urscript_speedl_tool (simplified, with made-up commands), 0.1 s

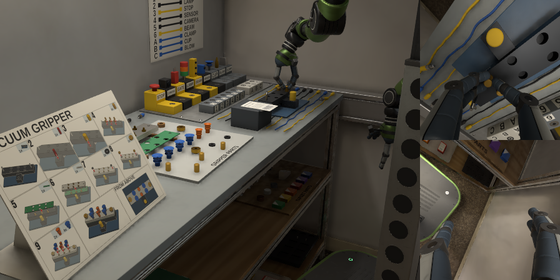R 668 719 1812, -15 87 48, -4 -49 87, 126, tips 0 -75 146, 12 74 147, -12 74 147. L 317 498 1970, 8 100 5, -97 8 -24, 4, tips 0 11 146, 12 -8 147, -12 -12 147. Base. Camera 1440, 0 35 94, 100 -1 0

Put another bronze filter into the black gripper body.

right: speedl(in_tool([0.000, 0.000, 0.000, 0.00, 0.00, 0.00]), a=5)
right: rq_move(0)
right: set_thumb([0.000, 0.000, 0.000])
right: set_index([0.000, 0.000, 0.000])
right: set_middle([0.000, 0.000, 0.000])
left: speedl(in_tool([0.003, 0.002, 0.016, 0.00, 0.00, 0.00]), a=5)
left: rq_move(255)
left: set_thumb([0.000, 0.000, 0.000])
left: set_index([0.000, 0.000, 0.000])
left: set_middle([0.000, 0.000, 0.000])
set_base([0.000, 0.000, 0.00])
